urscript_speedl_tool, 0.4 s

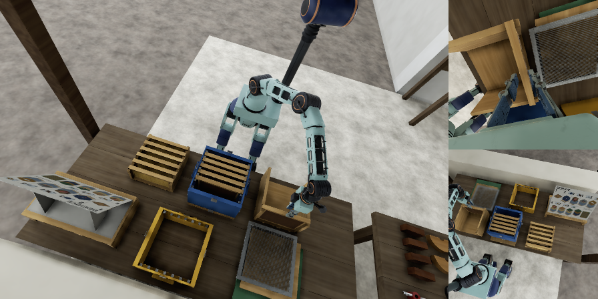R 476 1008 330, 0 100 0, -27 0 -96, 29. Base. Camera 1228, 12 83 54, 99 -15 0

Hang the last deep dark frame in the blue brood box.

speedl(in_tool([0.000, -0.001, 0.076, 0.00, 0.00, 0.02]), a=5)
rq_move(193)
set_base([0.000, 0.000, 0.000])
